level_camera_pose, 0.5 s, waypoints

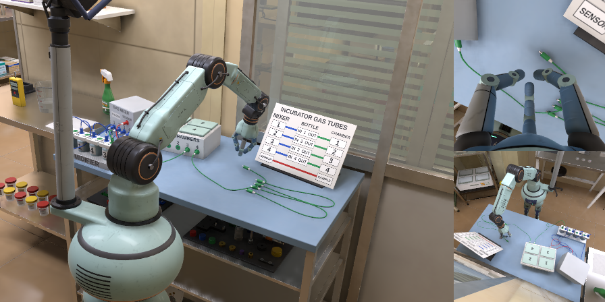R 99 801 1751, -17 96 20, 75 26 -61, 18, tips 0 -18 146, 14 8 145, -14 8 146. Base. Camera 897, 2 42 91, 100 -5 0
R525700688483596520575526439018t500500500i500500500m500500500 B500500500

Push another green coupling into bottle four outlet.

R531703685477597512584526452020t500499501i501501501m499500501
